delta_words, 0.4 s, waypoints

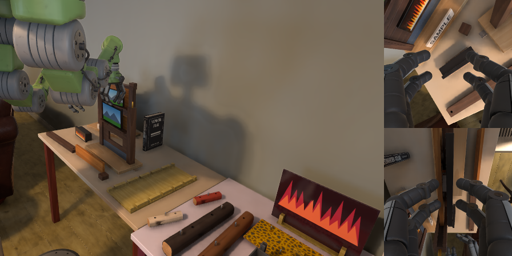R -345 334 1157, 1 100 0, -67 1 -74, 24, tips 18 -20 146, 18 20 147, -18 19 147, -18 -19 146. L -574 433 1330, 37 85 38, 16 35 -92, 51, tips 19 34 147, 18 -34 147, -18 -33 146, -18 34 147. Base. Camera 627, 4 35 94, 99 -11 0

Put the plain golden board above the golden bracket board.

R right 46 up 73 near 19 tipaway 5 ccw 3 tipright 7 open 1t500500500i500500500m500500500r500499501 L right 0 open 1t500500500i500499500m500499500r500500500 B500500500
